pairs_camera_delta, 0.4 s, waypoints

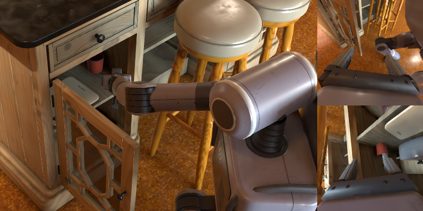R -157 -96 1921, -14 -15 98, -99 4 -14, 71. L -2 326 1362, 4 -21 98, 97 23 1, 94. Camera 1403, 8 -71 -70

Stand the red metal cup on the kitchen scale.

R: position x=-60 y=-48 z=+112 rotation rx=+6.7 ry=-15.0 rz=-11.8 grip=+1 | L: position x=+0 y=+0 z=+0
